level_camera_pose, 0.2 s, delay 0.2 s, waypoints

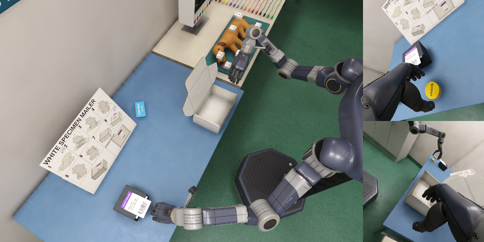R 318 974 817, -5 99 -9, -45 -10 -89, 71, tips 15 4 125, 21 89 125, 4 90 125, -13 89 122, -27 92 108. L -63 1051 123, 1 100 -2, 95 -2 -31, 72, tips 15 -3 124, 21 -90 126, 4 -91 126, -12 -91 122, -28 -92 108. Base. Camera 1923, 0 88 48, 100 0 0
R580743454495599491455490411071t500500500i500500500m500500500r500500500l500500500 L484763281501600498595498469072t500500500i500500500m500500500r500500500l500500500 B500500500

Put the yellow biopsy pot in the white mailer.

R580744454495599491456490411070i500501501r500501500 L484775280500600500595500469072t500499500l500499500 B500499500
